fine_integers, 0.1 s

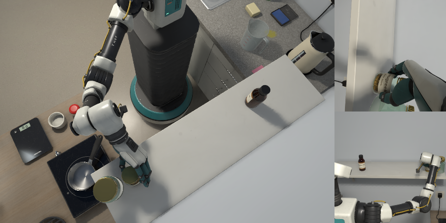R 584 -506 44, 45 -53 -72, 77 64 0, 52, tips 21 19 126, 22 86 128, 3 87 127, -13 107 122, -28 104 102. Camera 661 -453 817, -23 19 -95, 54 84 4
58405,-50601,4422,10272,21871,-4072,5247,2111,1887,12566,2214,8601,12850,296,8667,12737,-1254,10670,12162,-2814,10437,10222

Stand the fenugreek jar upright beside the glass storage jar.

58379,-50576,4470,10268,21862,-4072,4860,1811,1487,12566,2214,9101,12850,296,9467,12737,-1256,10666,12164,-2815,10434,10224
